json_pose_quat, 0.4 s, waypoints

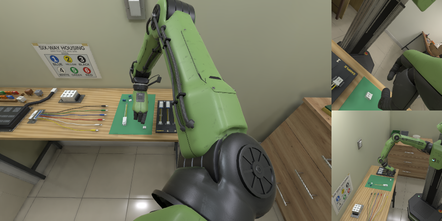R 419 -338 877, 7 14 -99, -63 77 7, 10, tips 17 29 106, 18 65 107, 6 43 75, -10 40 66. Head -55 48. Camera 95 -65 1395, 38 -55 -74, -82 -57 0
{"arm": {"position": [0.419, -0.338, 0.877], "rotation": [0.055, -0.332, 0.940, 0.056], "gripper": 0.010, "thumb": [0.017, 0.029, 0.106], "index": [0.018, 0.065, 0.107], "middle": [0.006, 0.043, 0.075], "ring": [-0.010, 0.040, 0.066]}, "head": [-0.961, 0.839]}

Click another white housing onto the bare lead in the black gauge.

{"arm": {"position": [0.419, -0.338, 0.848], "rotation": [0.054, -0.331, 0.940, 0.059], "index": [0.017, 0.065, 0.107]}}
